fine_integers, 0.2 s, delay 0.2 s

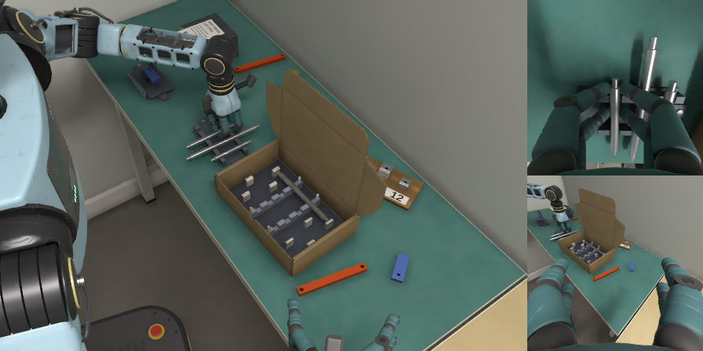R 424 -340 1086, 52 77 -38, 85 -52 10, 112, tips 19 -66 131, 19 66 131, -19 66 131, -19 -66 131. L 440 307 821, 0 0 -100, 26 -97 0, 8, tips 19 12 132, 19 -13 132, -19 -13 132, -19 12 132. Base. Camera 232 -585 1777, 20 59 -78, 94 -33 -1
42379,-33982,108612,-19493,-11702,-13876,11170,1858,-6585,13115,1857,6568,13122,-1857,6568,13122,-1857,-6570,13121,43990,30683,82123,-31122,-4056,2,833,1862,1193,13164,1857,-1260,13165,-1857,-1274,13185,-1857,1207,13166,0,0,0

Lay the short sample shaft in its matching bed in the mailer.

42388,-33953,108615,-19497,-11707,-13876,11170,1858,-6583,13117,1857,6567,13123,-1857,6567,13123,-1857,-6567,13123,43987,30723,83804,-31121,-4062,6,0,1861,-855,12024,1857,1790,11341,-1857,1860,11262,-1857,-1817,11264,-3,1,-3
